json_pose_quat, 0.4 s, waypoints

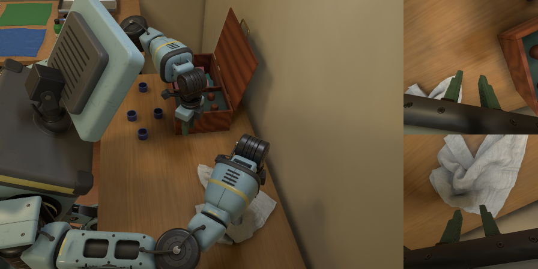R 638 -135 138, 10 -3 -100, 32 95 0, 34. L 504 144 147, -1 0 -100, 64 77 -1, 30. Base. Camera 356 -593 959, 17 65 -74, 98 -18 7
{"right": {"position": [0.638, -0.135, 0.138], "rotation": [0.049, 0.159, 0.986, -0.007], "gripper": 0.034}, "left": {"position": [0.504, 0.144, 0.147], "rotation": [0.007, -0.338, -0.941, 0.002], "gripper": 0.030}, "base": [0.000, 0.000, 0.000]}

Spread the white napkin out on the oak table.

{"right": {"position": [0.658, -0.155, 0.129], "rotation": [0.002, 0.374, 0.927, -0.003]}, "left": {"position": [0.554, 0.045, 0.069], "rotation": [0.004, -0.380, -0.925, 0.002]}}
